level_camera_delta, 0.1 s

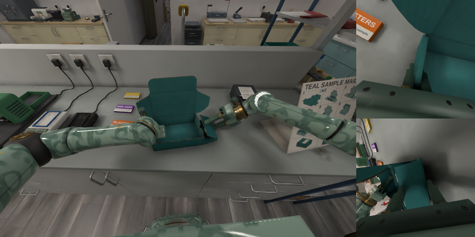R 151 435 345, -75 66 3, 66 74 10, 52. L -113 463 311, -7 85 53, 99 -1 14, 9. Base. Head -5 49. Camera 484, 0 75 66, 100 0 0

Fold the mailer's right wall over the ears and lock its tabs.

R487486499504503495497 L501506501500500500498 B500500500 E501500
